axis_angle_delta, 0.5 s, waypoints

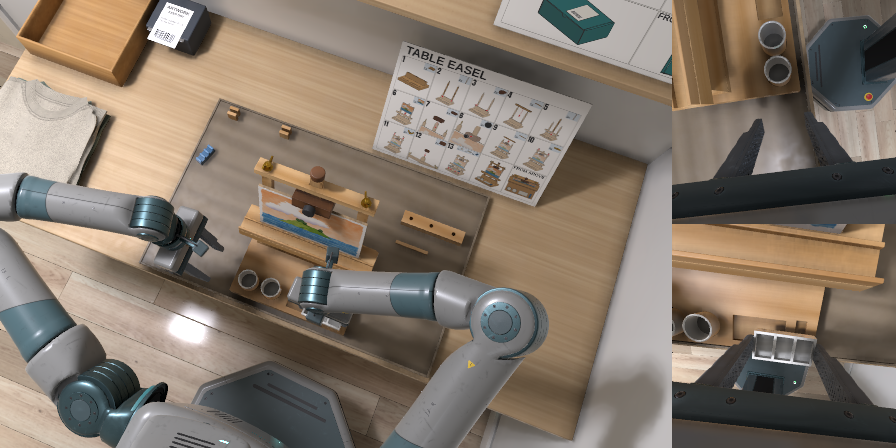R 404 -25 88, 0 -1 -100, 4 -100 1, 89. L 394 251 92, 2 -26 -97, -100 -7 0, 62. Camera 235 -135 1455, 25 12 -96, 43 -90 0

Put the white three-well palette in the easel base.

right position: 0.7 4.5 -1.5; rotation: 0.36 -0.03 0.93 1.9; gripper: 7.9
left position: 0.0 -0.1 0.0; rotation: -0.66 -0.75 -0.02 0.1
